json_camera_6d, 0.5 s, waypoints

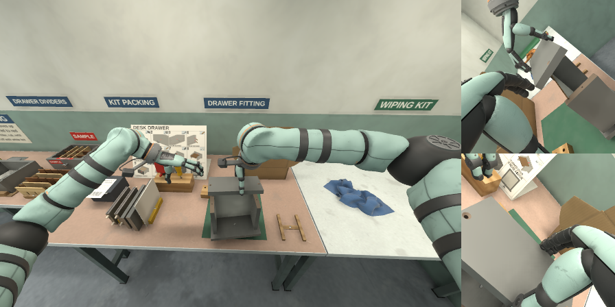R 29 97 498, -5 91 40, -9 -41 91, 74, tips 13 -3 105, 17 83 105, 3 84 105. L -153 84 521, 25 77 59, -96 26 7, 81, tips 12 18 99, 18 -97 99, 4 -97 101. Base. Camera 632, 0 -81 -59
{"right": {"position": [0.029, 0.097, 0.498], "rotation": [-0.995, -0.007, -0.104, -0.092, -0.406, 0.909], "gripper": 0.074, "thumb": [0.013, -0.003, 0.105], "index": [0.017, 0.083, 0.105], "middle": [0.003, 0.084, 0.105]}, "left": {"position": [-0.153, 0.084, 0.521], "rotation": [0.105, 0.586, -0.803, -0.963, 0.262, 0.066], "gripper": 0.081, "thumb": [0.012, 0.018, 0.099], "index": [0.018, -0.097, 0.099], "middle": [0.004, -0.097, 0.101]}, "base": [0.000, 0.000, 0.000]}

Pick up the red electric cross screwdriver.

{"right": {"position": [0.027, 0.119, 0.509], "rotation": [-0.995, 0.075, -0.065, -0.091, -0.438, 0.894], "gripper": 0.060, "thumb": [0.014, 0.048, 0.098], "index": [0.016, 0.050, 0.105], "middle": [0.004, 0.063, 0.104]}, "left": {"position": [-0.153, 0.084, 0.521], "rotation": [0.103, 0.589, -0.801, -0.963, 0.261, 0.068], "gripper": 0.080, "thumb": [0.013, 0.019, 0.098], "index": [0.018, -0.098, 0.099], "middle": [0.004, -0.097, 0.101]}, "base": [0.000, 0.000, 0.000]}
